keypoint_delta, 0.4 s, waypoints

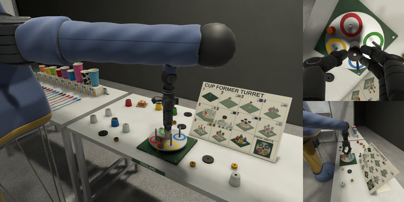R 78 581 997, 0 100 0, 5 0 100, 27, tips 0 -24 176, 15 25 178, -15 25 178. Base. Camera 710, -1 40 91, 100 2 0

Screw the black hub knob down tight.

R499500502477499524521500474t500511496i500492498m500491498 B500500500
